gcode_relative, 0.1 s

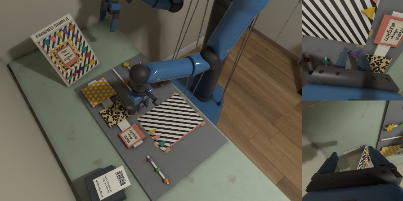R 397 -326 953, 37 0 -93, 0 100 0, 94. L 508 130 855, 0 0 -100, 100 0 0, 33. Base. Camera 768 560 1692, -32 -43 -84, -81 59 0

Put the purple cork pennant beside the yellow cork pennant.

T2 G91 G1 X3.5 Y17.6 Z-2.1 A0.0 B0.0 C0.0 S26.9
